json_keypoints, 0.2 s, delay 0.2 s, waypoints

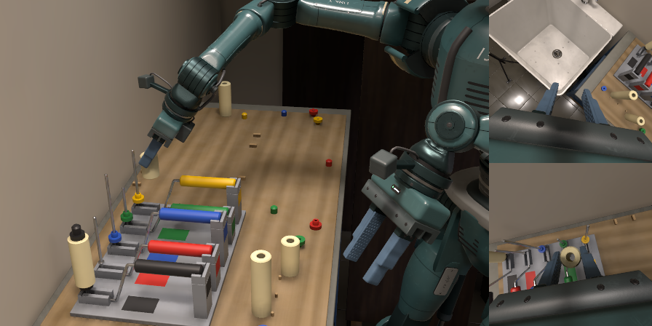R 640 -288 187, 47 -27 -84, -50 -86 0, 35. L 479 298 283, 54 0 -84, 0 -100 -1, 44. Base. Camera 852 896 807, -29 -83 -48, -94 34 -2
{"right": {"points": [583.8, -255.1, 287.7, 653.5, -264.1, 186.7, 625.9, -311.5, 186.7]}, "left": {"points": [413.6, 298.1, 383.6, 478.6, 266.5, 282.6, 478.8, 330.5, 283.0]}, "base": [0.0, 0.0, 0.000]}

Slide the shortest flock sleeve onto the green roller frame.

{"right": {"points": [604.3, -237.7, 288.8, 672.1, -249.5, 187.7, 648.8, -290.2, 187.8]}, "left": {"points": [413.8, 298.4, 383.1, 478.9, 266.0, 282.4, 479.6, 330.0, 282.6]}}
